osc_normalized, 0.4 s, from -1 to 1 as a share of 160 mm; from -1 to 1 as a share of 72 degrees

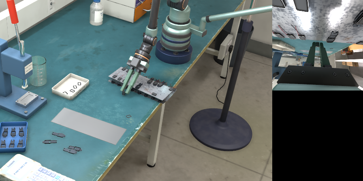R 416 21 833, 70 4 -71, -5 100 0, 13. Camera 1650 839 1898, -69 -43 -58, -58 81 9

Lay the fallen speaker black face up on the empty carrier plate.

[-0.003, 0.000, -0.017, 0.000, 0.000, 0.000, 0.79]
